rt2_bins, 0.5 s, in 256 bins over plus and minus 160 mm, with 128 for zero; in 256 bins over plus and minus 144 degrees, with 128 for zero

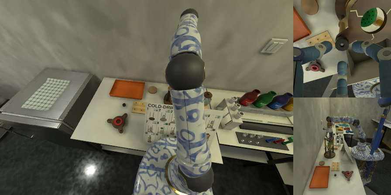R 565 67 351, 0 1 -100, -81 -58 -1, 38, tips 0 -27 147, 23 13 146, -23 13 147. Base. Head 8 53. Camera 14 161 773, 59 8 -80, 14 -99 0

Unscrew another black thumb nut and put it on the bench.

0 128 127 123 128 128 126 187 128 128 128 128 128 128 128 128 128 128 128 128 128 128
